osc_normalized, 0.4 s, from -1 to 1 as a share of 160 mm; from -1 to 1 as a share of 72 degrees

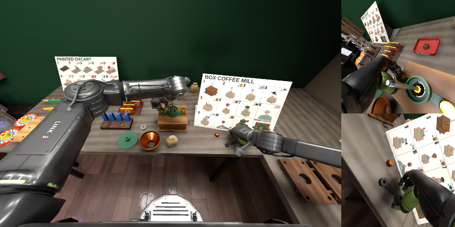R 417 -350 18, 11 -29 -95, 94 34 0, 16, tips 17 25 107, 17 69 108, 6 44 74, -10 40 66, -21 39 60. L 553 48 115, 0 1 -100, -60 -80 -1, 20, tips 15 -28 124, 24 -62 125, 7 -64 125, -10 -40 66, -21 -39 60. Base. Head 0 47. Camera 103 -3 559, 69 0 -73, 0 -100 0

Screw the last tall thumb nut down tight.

[0.000, 0.000, 0.000, 0.000, 0.000, 0.000, 0.68, 0.000, 0.000, 0.000, 0.000, 0.000, 0.000, 0.000, 0.000, 0.000, 0.000, 0.000, 0.000, 0.000, 0.000, 0.000, 0.002, 0.003, -0.001, -0.002, 0.002, 0.004, 0.96, 0.013, -0.117, -0.032, -0.012, 0.034, -0.012, -0.006, 0.022, -0.017, 0.000, 0.000, -0.019, 0.004, 0.000, -0.021, 0.000, 0.000, 0.000, 0.000, 0.000]
